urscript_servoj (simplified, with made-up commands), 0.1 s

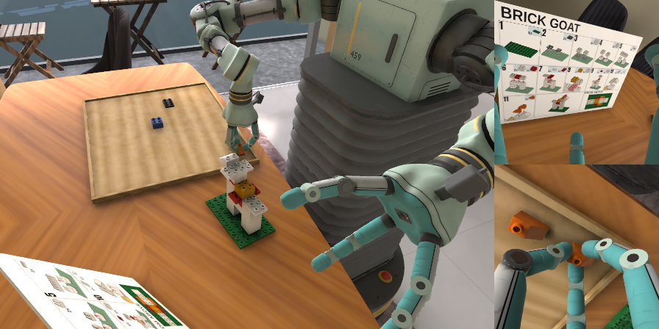R joints 72 39 -93 127 -143 106 149, 363 -145 768, 0 0 -100, 6 100 0, 13, tips 0 -13 145, 14 7 146, -13 7 146. L joints -37 97 38 130 -161 54 24, 539 399 1049, 92 -2 -39, 30 -57 76, 142, tips 0 82 147, 71 -41 147, -71 -41 147. Torso joints 289. Base. Camera 718 524 1345, -38 -66 -65, -88 47 4
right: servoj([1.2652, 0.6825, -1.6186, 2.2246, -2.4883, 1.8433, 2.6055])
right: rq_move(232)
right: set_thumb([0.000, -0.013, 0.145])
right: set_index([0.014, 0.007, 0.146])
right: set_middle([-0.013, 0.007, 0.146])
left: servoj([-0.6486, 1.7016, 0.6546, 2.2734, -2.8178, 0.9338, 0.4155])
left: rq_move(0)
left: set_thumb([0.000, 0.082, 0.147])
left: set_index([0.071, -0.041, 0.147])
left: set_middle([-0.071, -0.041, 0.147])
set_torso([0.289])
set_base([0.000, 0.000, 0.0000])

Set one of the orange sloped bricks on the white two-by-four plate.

right: rq_move(255)
right: set_thumb([0.000, -0.002, 0.140])
right: set_index([-0.003, -0.002, 0.136])
right: set_middle([0.004, -0.002, 0.136])
set_base([0.000, 0.000, 0.0002])
